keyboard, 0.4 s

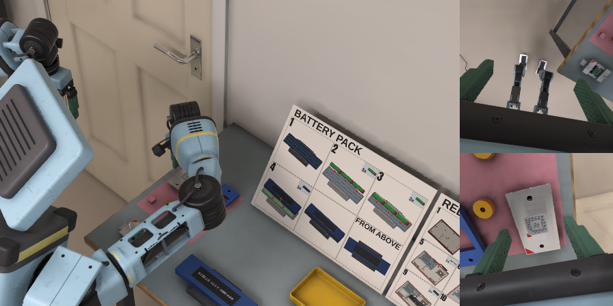R -88 1551 1385, 0 100 0, -74 0 67, 72. L -404 1282 1349, 0 100 0, 91 0 -42, 110. Base. Camera 2437, 1 73 68, 100 -2 0

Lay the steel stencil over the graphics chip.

R> d1 f11 w1
